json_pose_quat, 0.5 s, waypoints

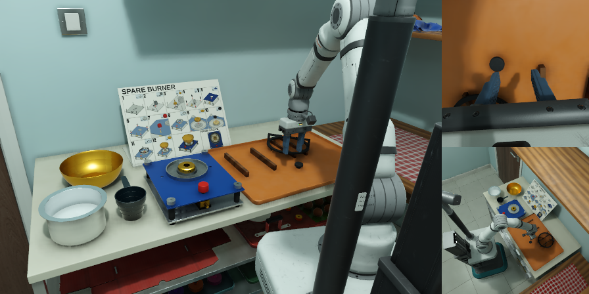R 539 -37 87, -1 0 -100, -23 97 0, 49. Base. Camera -451 436 585, 89 -18 -42, -19 -98 3
{"arm": {"position": [0.539, -0.037, 0.087], "rotation": [0.003, 0.113, -0.994, -0.002], "gripper": 0.049}, "base": [0.000, 0.000, 0.000]}

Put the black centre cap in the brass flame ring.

{"arm": {"position": [0.546, -0.074, 0.083], "rotation": [0.002, 0.113, -0.994, 0.002]}}
